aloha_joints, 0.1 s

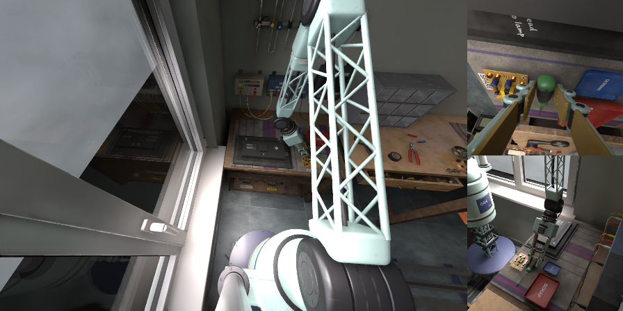R joints -2 61 118 -86 40 -2, 673 -192 41, 0 -64 -76, 100 0 0, 40. Torso joints 211. Camera 50 217 882, 54 5 -84, 9 -100 0
[-0.040, 1.065, 2.057, -1.504, 0.701, -0.033, 0.22, 0.211]

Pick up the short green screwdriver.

[-0.040, 1.063, 2.057, -1.503, 0.701, -0.035, 0.00, 0.211]
